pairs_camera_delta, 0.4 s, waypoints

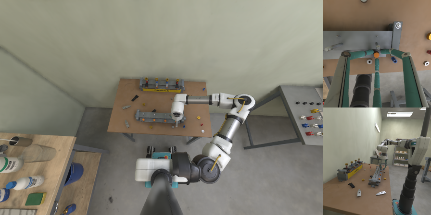R 130 121 1028, 9 38 92, 83 47 -28, 27, tips 0 -20 200, 17 10 200, -18 10 200. Base. Camera 1031, 0 -41 -91

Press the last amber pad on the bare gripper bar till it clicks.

position x=-1 y=-8 z=-16 rotation rx=-1.4 ry=-3.8 rz=+1.7 grip=+1 thumb thumb_x=+0 thumb_y=-1 thumb_z=+0 index index_x=+0 index_y=+0 index_z=+0 middle middle_x=+0 middle_y=+0 middle_z=+0
